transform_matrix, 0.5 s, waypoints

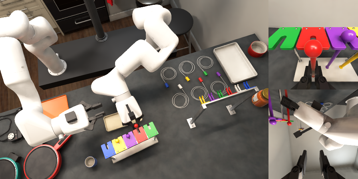R 549 -50 273, -17 98 -9, -98 -17 0, 33. L 622 86 116, 86 16 -49, 18 -98 0, 6. Camera 822 96 1015, -40 3 -92, 24 97 -8
right matrix: 0.013 -0.985 -0.172 0.549 -0.086 -0.173 0.981 -0.050 -0.996 0.002 -0.087 0.273; gripper: 0.033
left matrix: 0.485 0.182 0.855 0.622 0.087 -0.983 0.159 0.086 0.870 -0.002 -0.493 0.116; gripper: 0.006

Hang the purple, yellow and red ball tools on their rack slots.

right matrix: 0.026 -0.985 -0.173 0.549 -0.093 -0.175 0.980 -0.050 -0.995 -0.009 -0.096 0.273
left matrix: 0.490 0.180 0.853 0.644 0.091 -0.984 0.155 0.090 0.867 0.002 -0.498 0.115; gripper: 0.000
